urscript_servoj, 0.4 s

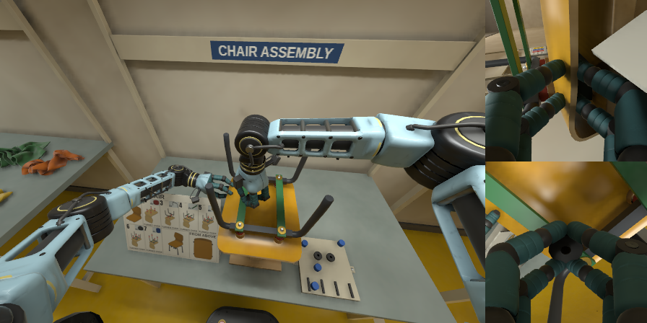R joints 104 17 -99 101 -78 83 41, 406 6 1093, 0 -1 -100, -75 -66 1, 0, tips 20 -6 129, 19 8 129, -19 7 129, -19 -7 129. L joints 56 36 -82 55 -19 73 61, 512 88 979, -11 -98 -17, 10 16 -98, 1, tips 19 10 130, 19 -7 130, -19 -7 131, -19 11 130. Torso joints 799. Base. Camera 137 9 1503, 72 6 -70, 8 -100 0
servoj([1.8174, 0.2914, -1.7346, 1.7620, -1.3595, 1.4496, 0.7167]) # right
rq_move(255) # right
set_thumb([0.020, -0.006, 0.129]) # right
set_index([0.019, 0.008, 0.129]) # right
set_middle([-0.019, 0.007, 0.129]) # right
set_ring([-0.019, -0.007, 0.129]) # right
servoj([0.9758, 0.6269, -1.4311, 0.9607, -0.3318, 1.2681, 1.0655]) # left
rq_move(253) # left
set_thumb([0.019, 0.010, 0.130]) # left
set_index([0.019, -0.007, 0.130]) # left
set_middle([-0.019, -0.007, 0.131]) # left
set_ring([-0.019, 0.011, 0.130]) # left
set_torso([0.799])
set_base([0.000, 0.000, 0.0000])

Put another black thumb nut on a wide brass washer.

servoj([1.8051, 0.2348, -1.7336, 1.7513, -1.3650, 1.4306, 0.7860]) # right
set_thumb([0.019, -0.002, 0.128]) # right
set_index([0.019, -0.001, 0.125]) # right
set_middle([-0.019, -0.001, 0.126]) # right
set_ring([-0.019, 0.003, 0.125]) # right
servoj([0.9810, 0.6326, -1.4348, 0.9691, -0.3380, 1.2617, 1.0715]) # left
rq_move(255) # left
set_thumb([0.019, -0.016, 0.113]) # left
set_index([0.018, 0.024, 0.109]) # left
set_middle([-0.020, 0.026, 0.108]) # left
set_ring([-0.018, -0.030, 0.093]) # left
